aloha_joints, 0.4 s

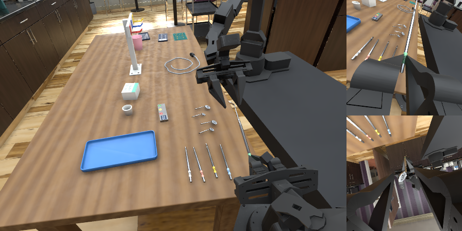R joints 40 6 117 81 41 -106, 328 -73 991, 3 87 -49, -100 4 1, 37. L joints 38 18 118 95 48 52, 331 67 924, -5 -90 -44, -100 5 2, 5. Camera 537 320 1315, -10 -76 -64, -98 19 -7
[0.664, 0.309, 2.062, 1.656, 0.837, 0.904, 0.07, 0.696, 0.101, 2.041, 1.418, 0.717, -1.856, 0.57]

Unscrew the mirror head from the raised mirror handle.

[0.664, 0.309, 2.062, 1.656, 0.837, 0.904, 0.01, 0.690, 0.109, 2.033, 1.424, 0.721, -0.990, 0.56]
